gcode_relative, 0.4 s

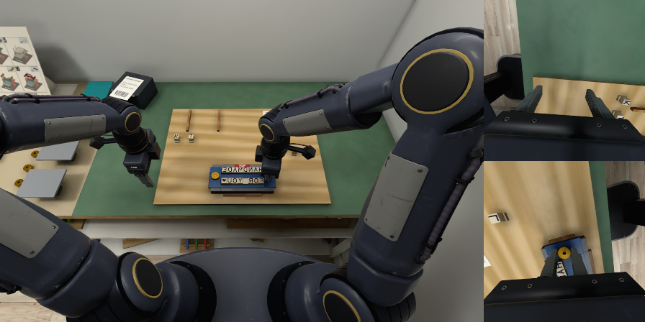R 392 -81 875, 0 -1 -100, -98 18 0, 24. L 391 260 899, 0 0 -100, 100 0 0, 82. Base. Head 0 58. Camera 42 1 1496, 54 0 -84, 0 -100 0

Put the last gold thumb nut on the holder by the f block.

T1 G91 G1 X0.2 Y0.8 Z-0.1 A0.0 B0.0 C0.0 S38.8
